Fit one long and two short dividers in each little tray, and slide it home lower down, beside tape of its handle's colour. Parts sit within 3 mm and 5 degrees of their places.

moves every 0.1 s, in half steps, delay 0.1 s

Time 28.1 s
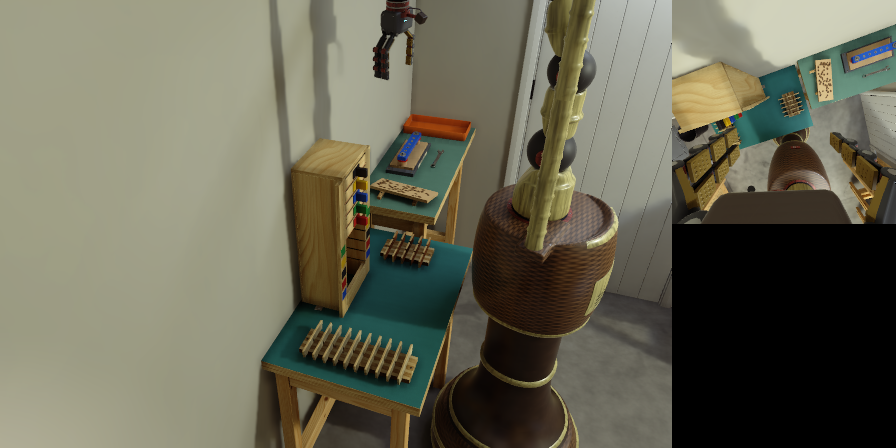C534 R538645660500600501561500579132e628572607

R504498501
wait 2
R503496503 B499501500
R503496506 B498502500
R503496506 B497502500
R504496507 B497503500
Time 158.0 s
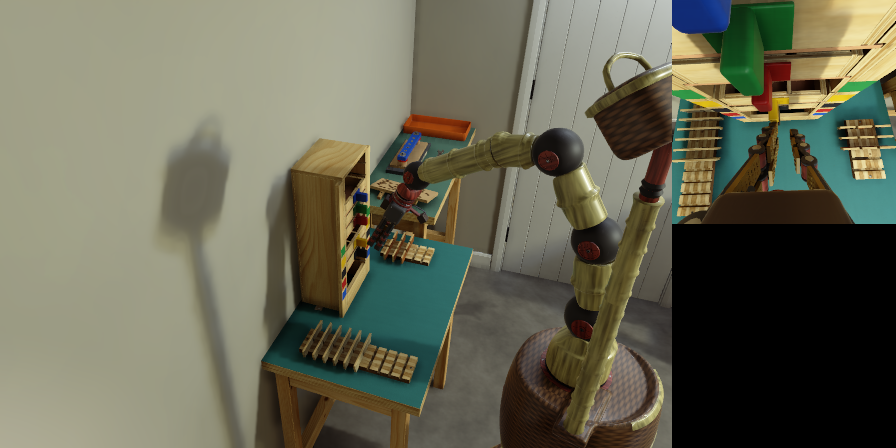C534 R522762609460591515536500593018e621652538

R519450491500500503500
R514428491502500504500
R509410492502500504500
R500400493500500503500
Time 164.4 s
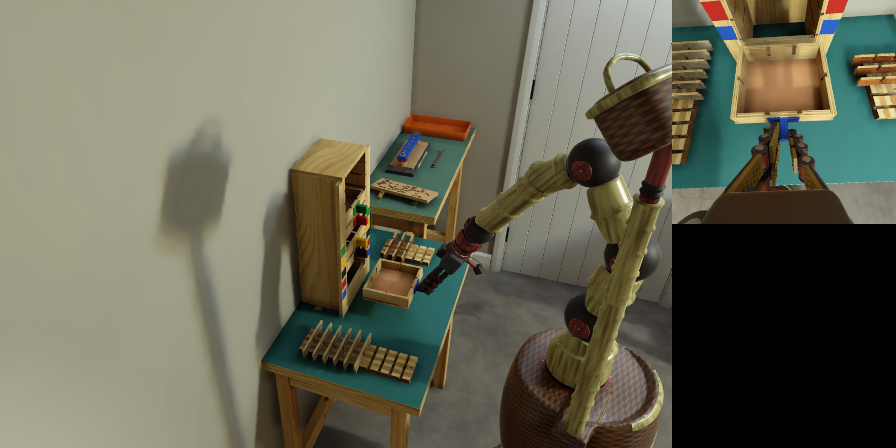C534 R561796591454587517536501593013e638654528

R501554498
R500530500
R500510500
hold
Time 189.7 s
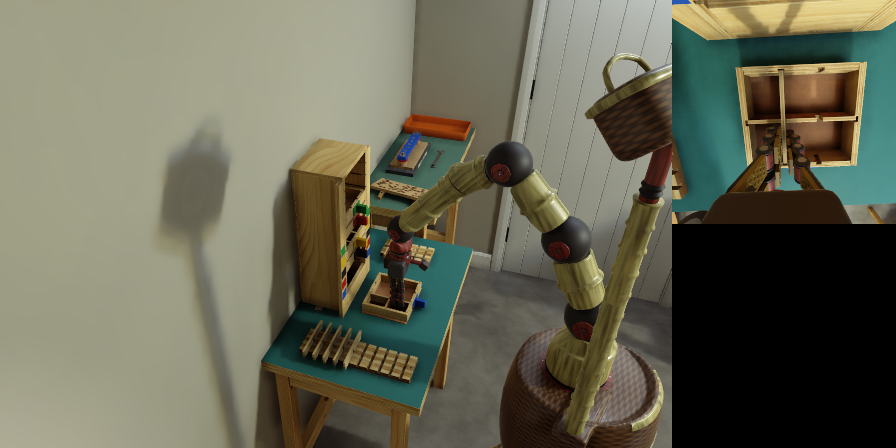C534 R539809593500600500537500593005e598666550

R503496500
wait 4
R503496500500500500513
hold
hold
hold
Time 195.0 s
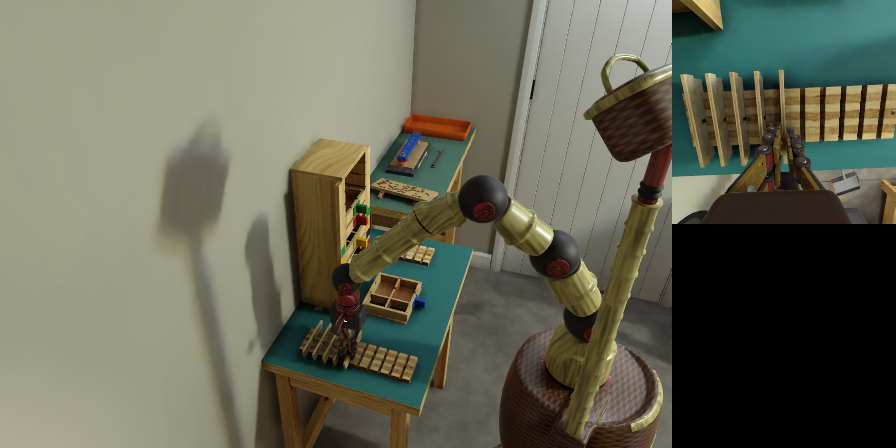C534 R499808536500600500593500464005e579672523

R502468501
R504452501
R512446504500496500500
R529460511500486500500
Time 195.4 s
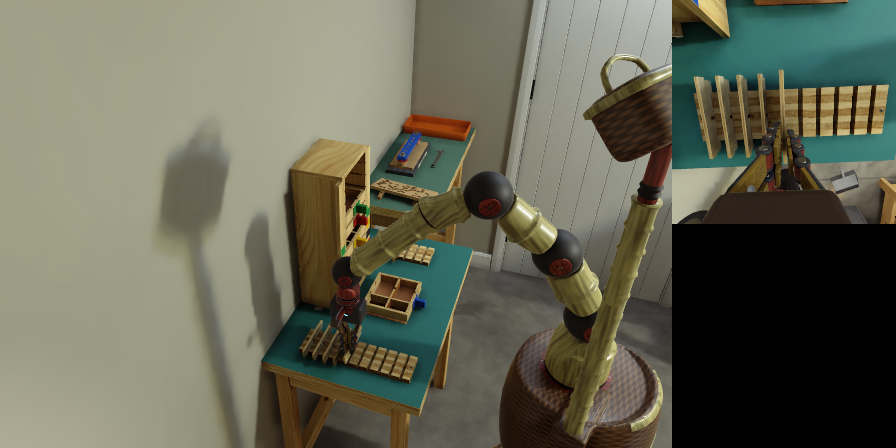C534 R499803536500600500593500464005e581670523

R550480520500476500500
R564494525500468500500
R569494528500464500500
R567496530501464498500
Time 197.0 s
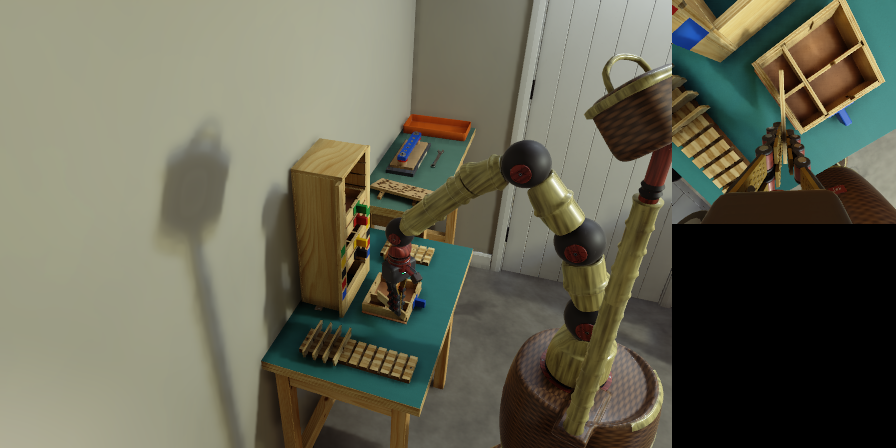C534 R537799575500600499579501562005e604659537

R519500571502464501500
R519500571502464501500
R518500570502464501500
R518498570501464498500
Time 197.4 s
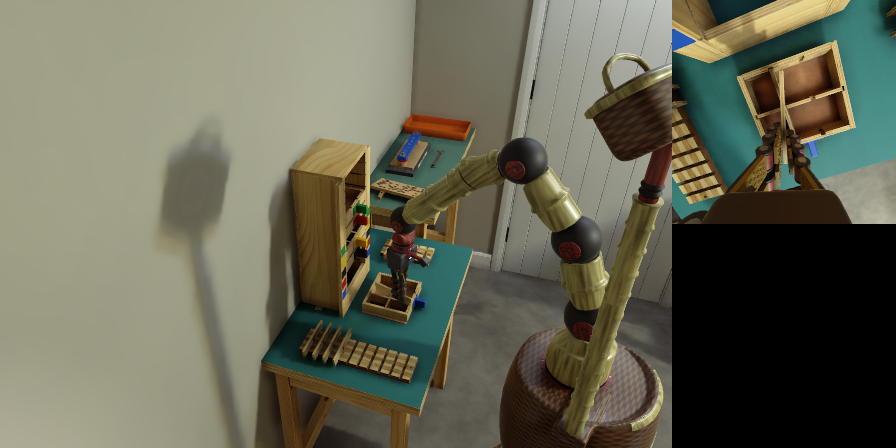C534 R540799591499600499559501581005e604661545

R518500566501466498500
R515498553502474501500
R511498536502482501500
R505498516
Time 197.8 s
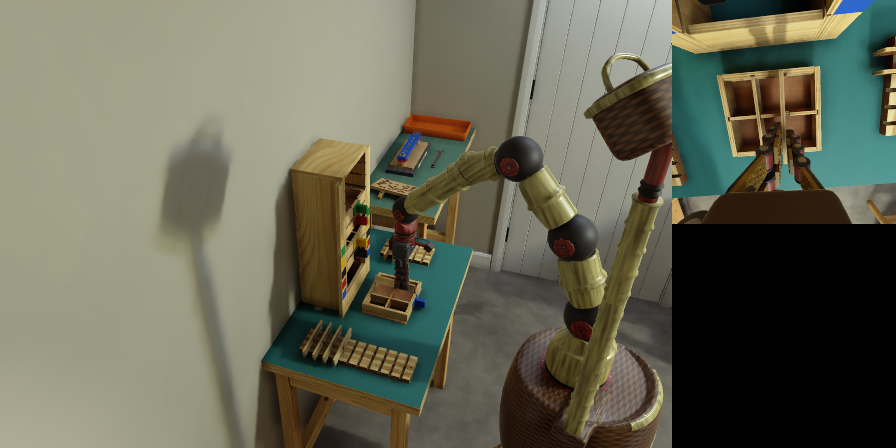C534 R544800604500600499539501592005e605663552

hold
hold
hold
hold
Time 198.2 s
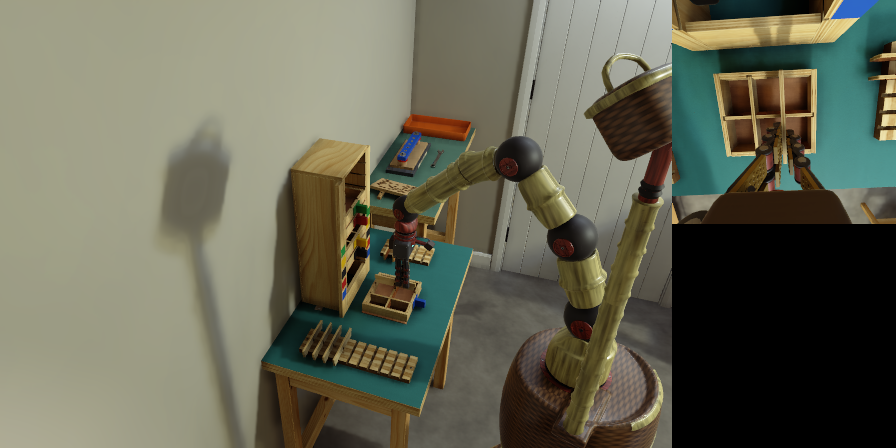C534 R544800605500600500537500593005e605664553

R503500500
R503502500
R503506500
R503508500
R503508500
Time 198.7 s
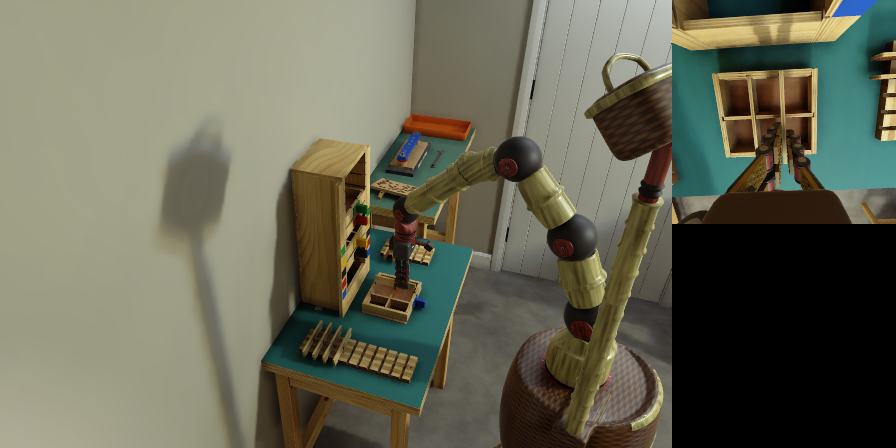C534 R544801605500600500538500593005e604664553

R504508498
R504508498
R503508500
R503508500
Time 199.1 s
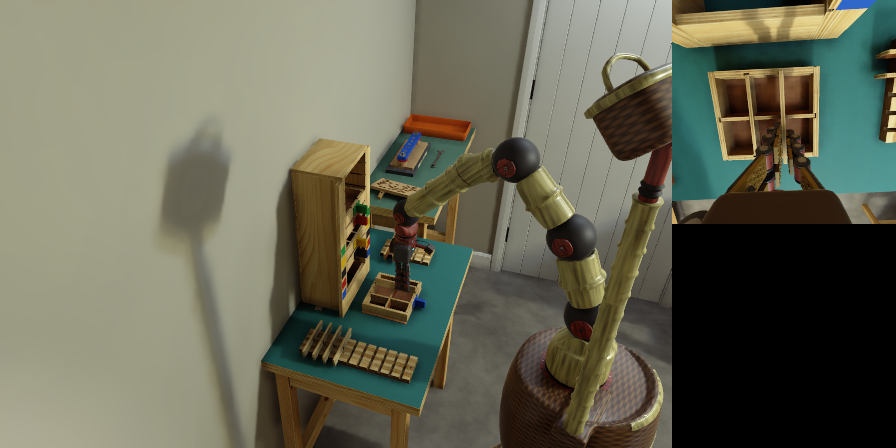C534 R544803605500600500538500593005e603665554

R503510500
R503512500
R503512500
R503512500
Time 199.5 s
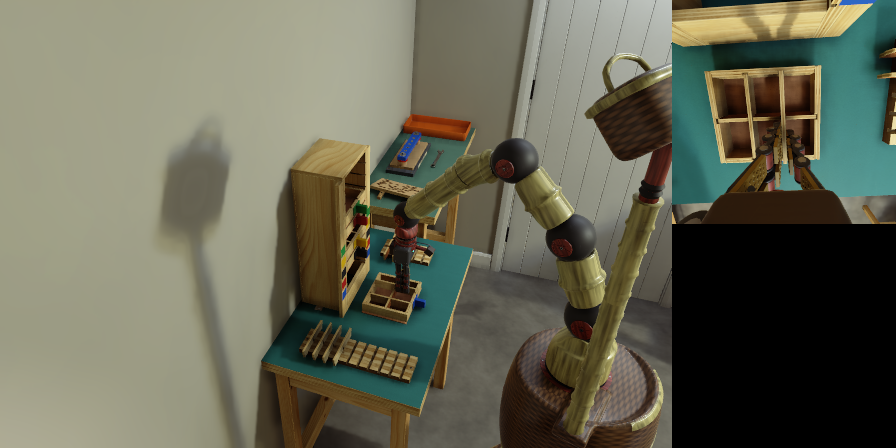C534 R544805605500600500538500593005e603666555

R503512500
R503512500
R503510500
R503510500
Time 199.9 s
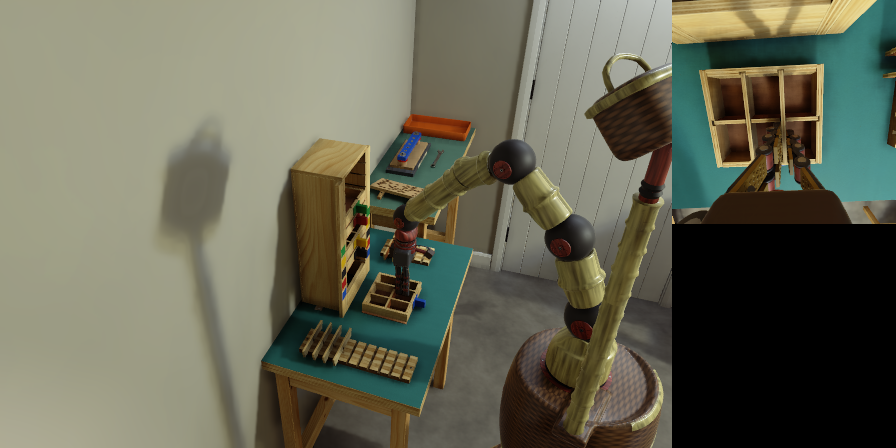C534 R544808605500600500538500593005e602667555

R503512500
R503510500
R503510500
hold
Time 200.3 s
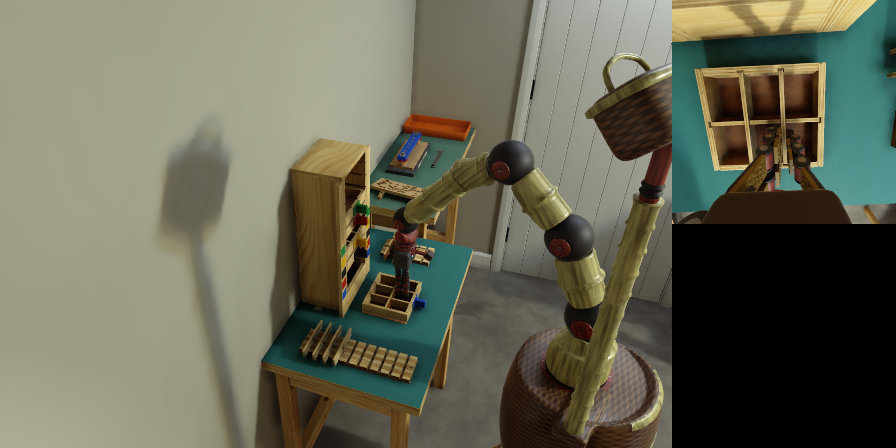C534 R544810605500600500538500593005e601668556

hold
R502498501500500500500
hold
hold
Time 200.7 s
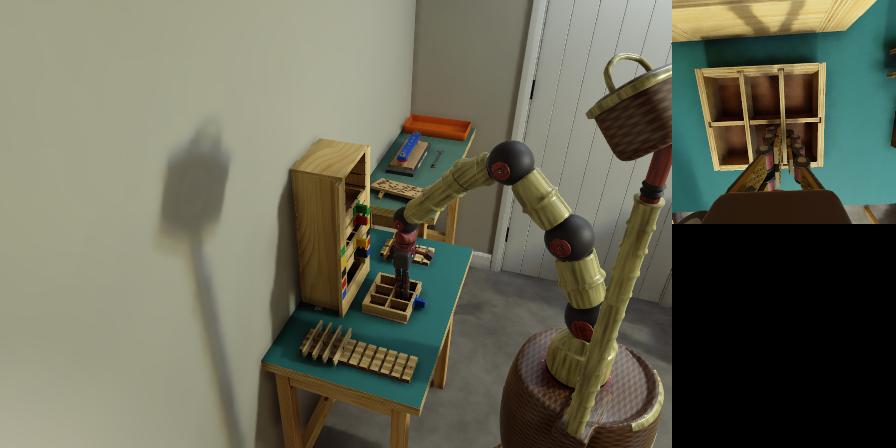C534 R544810605500600500537500593005e601668556

hold
R503496500
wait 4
R503496500500500500513
hold
hold
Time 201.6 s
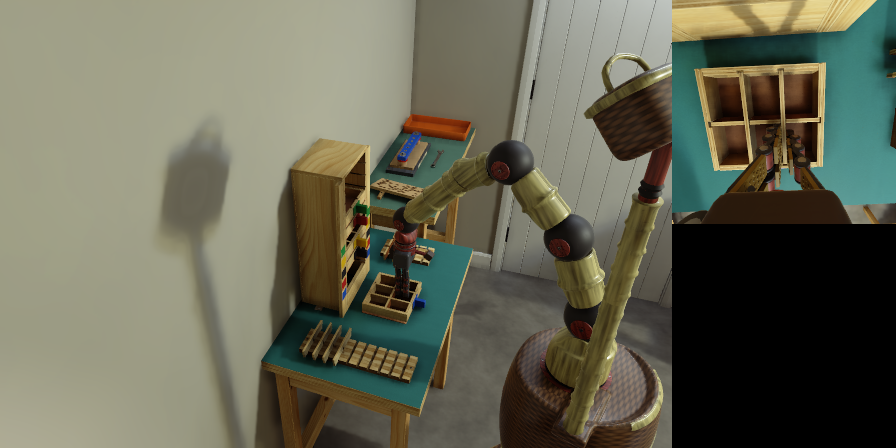C534 R544810605500600500537500593005e601668556

hold
hold
hold
hold
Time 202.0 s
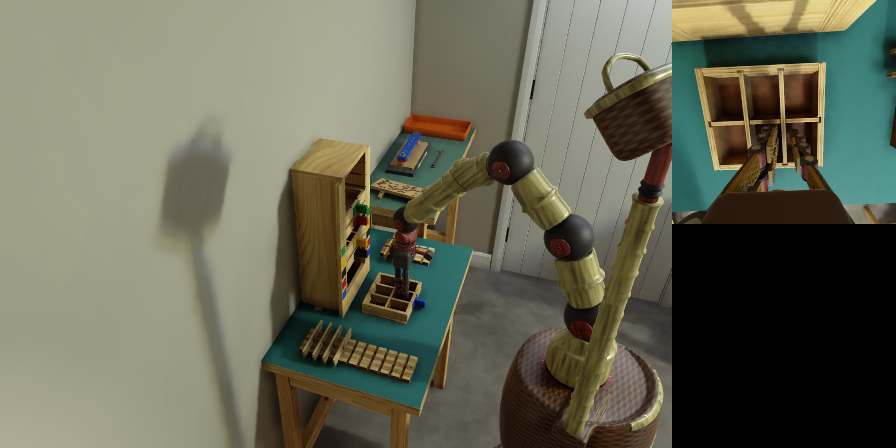C534 R544810605500600500537500593019e601668556

R501492498
R503478500
R503458500
R510456507504500508500
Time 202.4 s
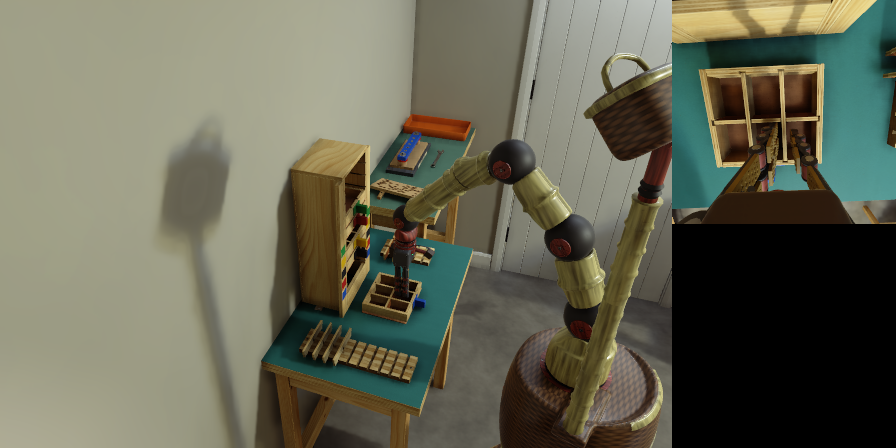C534 R544807605500600500537500593019e602667555

R518470516506500519500
R526486522508500526500
R527492525511500528500
R527496525513500530500
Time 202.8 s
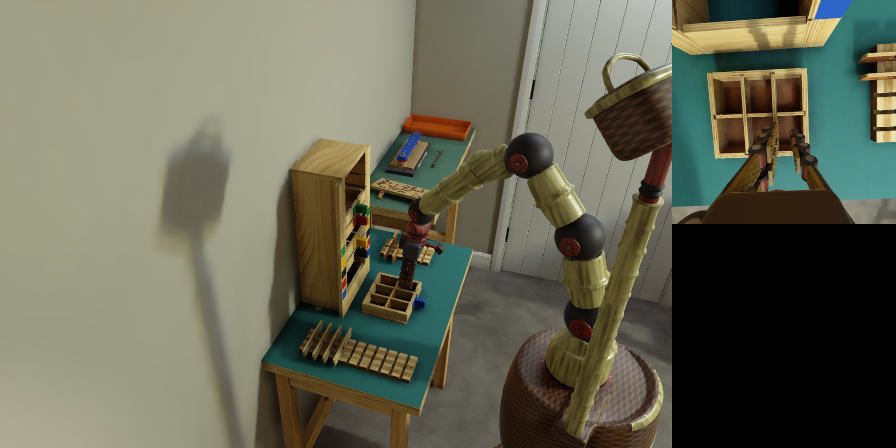C534 R548802609485599505537501593019e610661552

R528496526512500531500
R527496525510500527500
R522496521509500522500
R515498513508500513500
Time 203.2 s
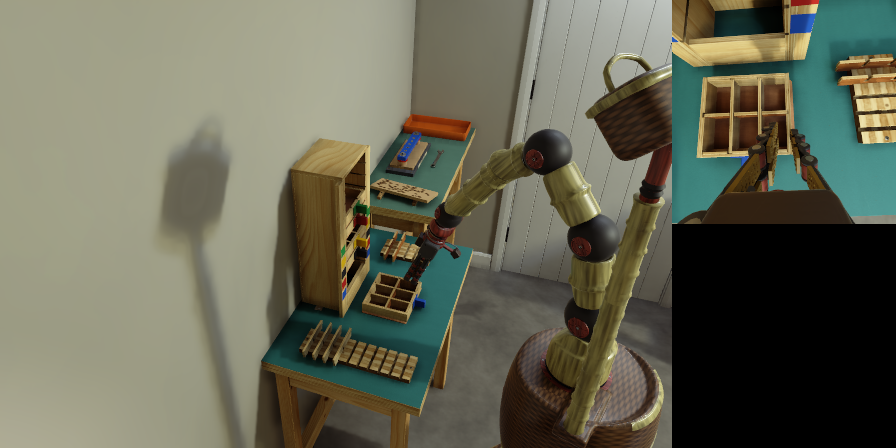C534 R553801614465593513537501593019e620659551

hold
R501496498502500501500
hold
hold
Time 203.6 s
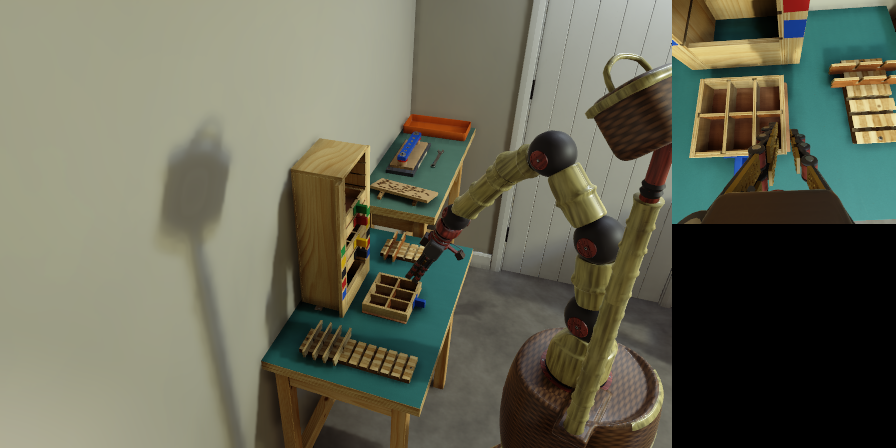C534 R554801615461591516537500593019e623660551

R497508500
R493518502
R489528502
R488530503500500500481
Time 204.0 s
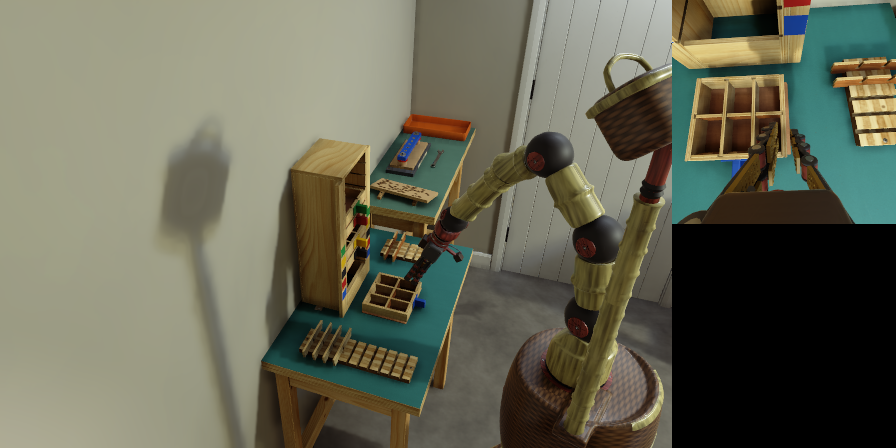C534 R553804616461591516537500593019e621661552

R489526504
R493518502
R497506500
hold
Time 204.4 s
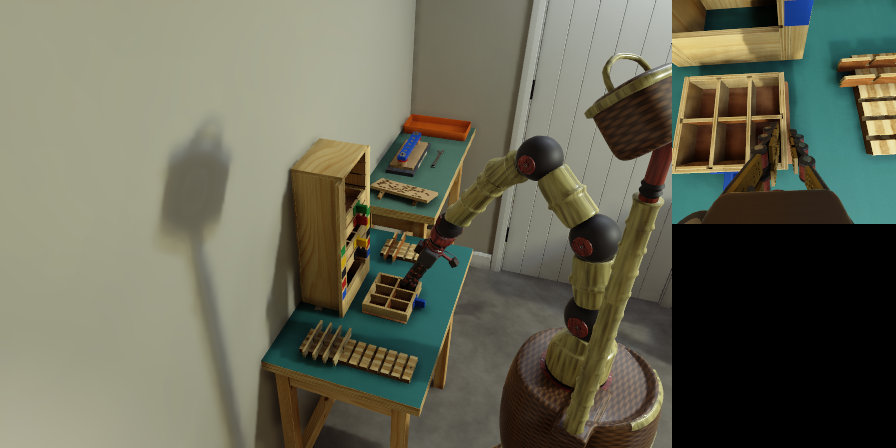C534 R550810617461591515537500593011e618665555

hold
hold
hold
hold
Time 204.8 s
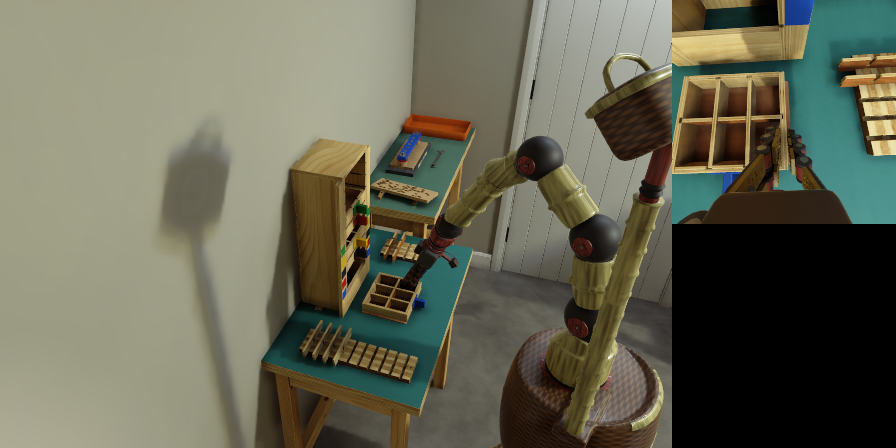C534 R550810617461591516537500593008e618665555

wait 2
R501484498499498502500
R502468497498496503500
R504442495
R504424495
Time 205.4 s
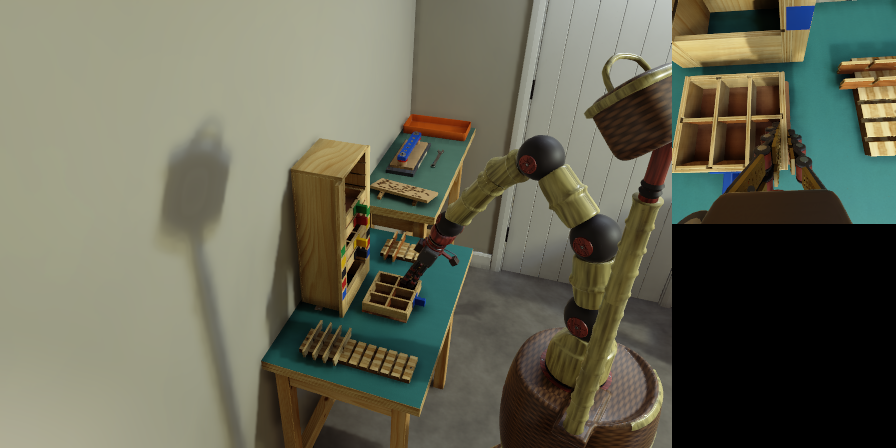C534 R550808617461591515536500593008e619664554

R497426498
R486440502
R467464511
R454484516
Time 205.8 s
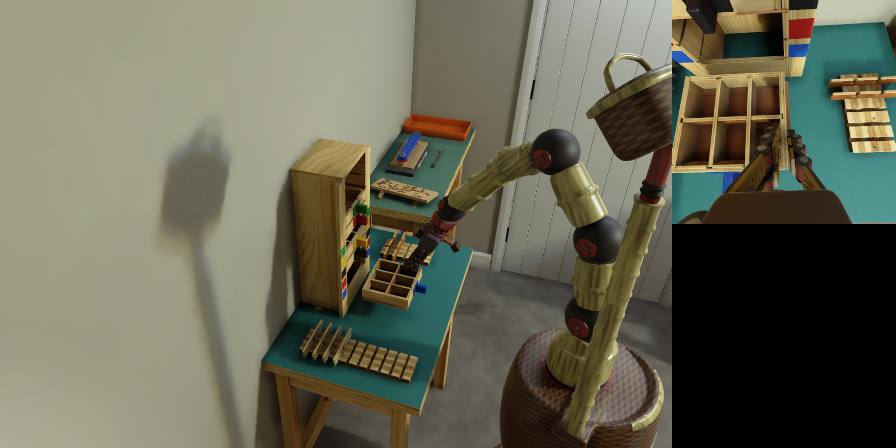C534 R550793616460591514536501593008e623657548

R458496516
R469494512
hold
R498492499
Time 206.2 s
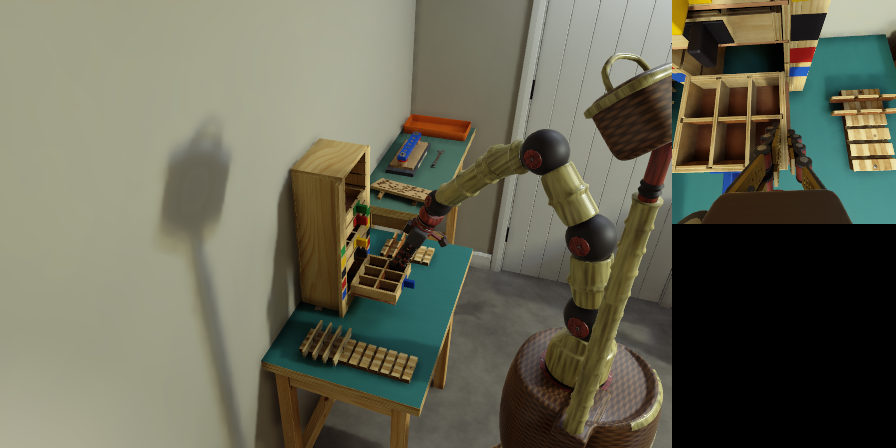C534 R541792620461591514536501593008e619659551

hold
hold
hold
hold
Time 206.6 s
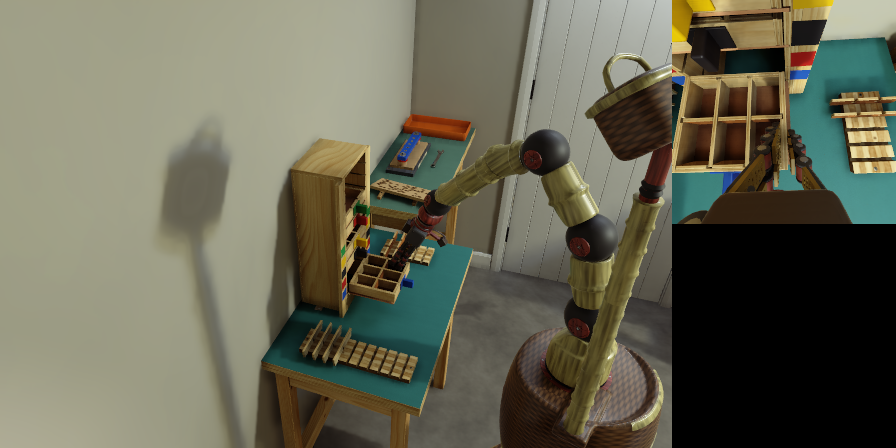C534 R540791620460591514536501593008e619659551

R500496500499500502500
R497500500
R494502501
hold
